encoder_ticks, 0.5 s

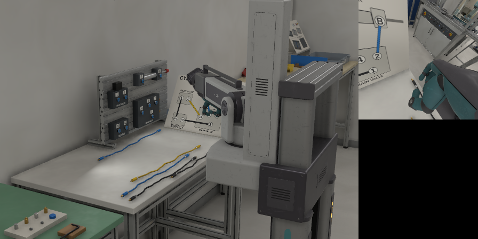R joints 46 89 123 -31 -88 112, 417 -523 133, 22 -12 -97, -88 -45 -15, 10, tips 17 27 104, 18 68 105, 7 36 86, -9 31 78, -18 32 70. Torso joints 697. Base. Camera -574 1740 809, 44 -86 -27, -89 -46 0
2575,3064,123,1700,1042,3319,10,17,27,104,18,68,105,7,36,86,-9,31,78,-18,32,70,697,0,0,2048

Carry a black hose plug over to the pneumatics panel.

2559,2986,145,1651,987,3553,10,18,27,104,18,68,105,6,36,87,-9,31,78,-18,32,71,697,0,0,2048
